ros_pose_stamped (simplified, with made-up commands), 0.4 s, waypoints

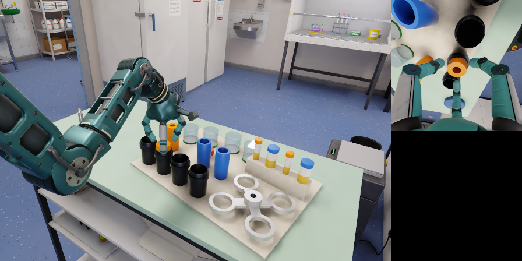R 562 -9 119, 11 8 -99, -86 51 -5, 57, tips 0 -37 153, 32 19 153, -32 18 152. Base. Camera -14 -369 528, 80 36 -48, 42 -90 3
pose: {position: {x: 0.5618, y: -0.0090, z: 0.1192}, orientation: {x: -0.496, y: 0.866, z: 0.008, w: 0.066}}
gripper: {position: 0.0573}
thumb: {thumb_x: 0.0000, thumb_y: -0.0367, thumb_z: 0.1529}
index: {index_x: 0.0323, index_y: 0.0186, index_z: 0.1528}
middle: {middle_x: -0.0319, middle_y: 0.0184, middle_z: 0.1524}
base: {forward: 0.0000, left: 0.0000, turn_left: 0.000}

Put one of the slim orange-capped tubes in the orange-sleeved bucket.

pose: {position: {x: 0.5822, y: -0.0487, z: 0.1714}, orientation: {x: -0.493, y: 0.868, z: -0.003, w: 0.063}}
gripper: {position: 0.0467}
thumb: {thumb_x: 0.0000, thumb_y: -0.0318, thumb_z: 0.1519}
index: {index_x: 0.0275, index_y: 0.0162, index_z: 0.1517}
middle: {middle_x: -0.0288, middle_y: 0.0168, middle_z: 0.1514}
